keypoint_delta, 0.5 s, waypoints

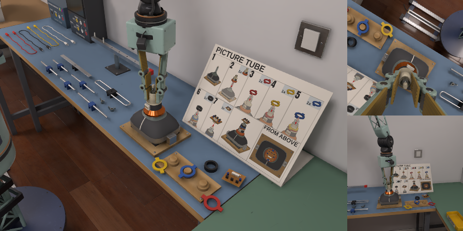R -58 546 855, 0 100 0, -90 0 43, 28. Base. Camera 710, 1 60 80, 100 -1 0

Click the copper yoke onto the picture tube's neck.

R500505499491500505509500496 B500500500
